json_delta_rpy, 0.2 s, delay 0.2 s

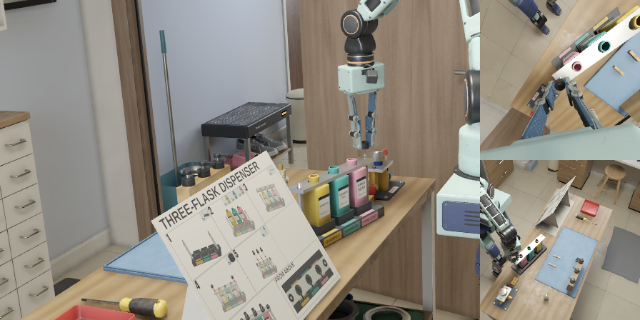R 383 -259 194, 0 -1 -100, 61 79 0, 23. Base. Camera -252 1525 694, 46 -84 -27, -88 -46 -8

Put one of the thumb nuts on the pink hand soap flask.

{"arm": {"position": {"x": -0.2, "y": -0.6, "z": -0.8}, "rotation": {"roll": 0.2, "pitch": -0.3, "yaw": 0.0}, "grip": 0.00}}
